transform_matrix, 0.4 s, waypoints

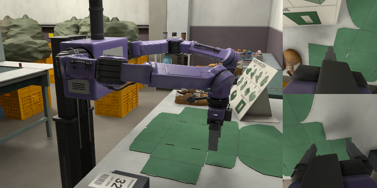R 628 -243 111, 0 0 -100, 1 -100 0, 94. L 623 268 110, -1 0 -100, 1 -100 0, 0. Base. Camera 700 -1085 508, -36 89 -28, 93 37 -1
right matrix: 1.000 0.011 0.003 0.628 0.011 -1.000 0.002 -0.243 0.003 -0.002 -1.000 0.111; gripper: 0.094
left matrix: 1.000 0.013 -0.006 0.623 0.013 -1.000 -0.002 0.268 -0.006 0.002 -1.000 0.110; gripper: 0.000
base: 0.000 0.000 0.000

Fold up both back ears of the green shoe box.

right matrix: 1.000 0.011 0.003 0.628 0.011 -1.000 0.002 -0.241 0.003 -0.002 -1.000 0.084; gripper: 0.055
left matrix: 1.000 0.013 -0.003 0.623 0.013 -1.000 -0.002 0.267 -0.003 0.002 -1.000 0.084
